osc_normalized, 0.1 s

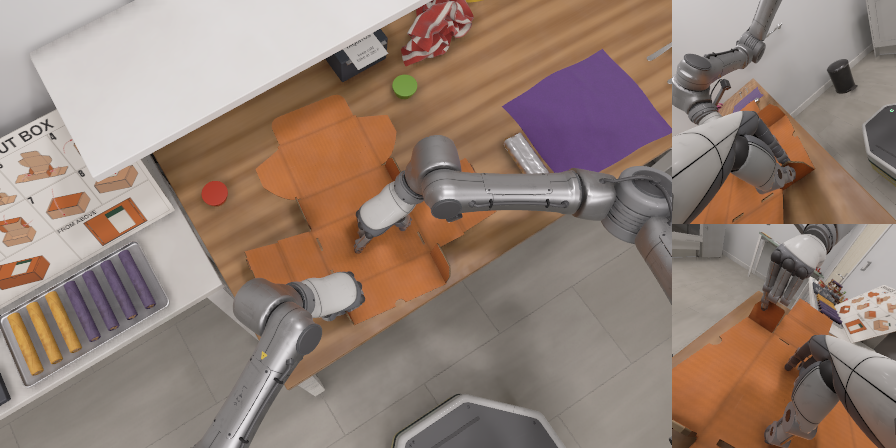R 630 -39 17, -7 1 -100, 14 99 0, 58, tips 10 0 134, 16 102 136, 7 47 80, -11 44 71. L 542 99 57, -2 -10 -99, 15 98 -10, 0, tips 17 -41 134, 18 -55 135, 7 -47 76, -11 -44 68. Base. Camera 362 194 1136, 29 -14 -95, -53 -85 -3

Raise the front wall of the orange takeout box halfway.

[0.000, 0.000, 0.000, 0.000, 0.000, 0.000, -0.07, 0.000, 0.000, 0.000, 0.000, 0.000, 0.000, 0.000, 0.000, 0.000, 0.000, 0.000, 0.000, 0.000, -0.004, 0.000, 0.000, 0.000, 0.000, 1.00, 0.000, 0.000, 0.000, 0.000, 0.000, 0.000, 0.000, 0.000, 0.000, 0.000, 0.000, 0.000, 0.000, 0.000, 0.000]
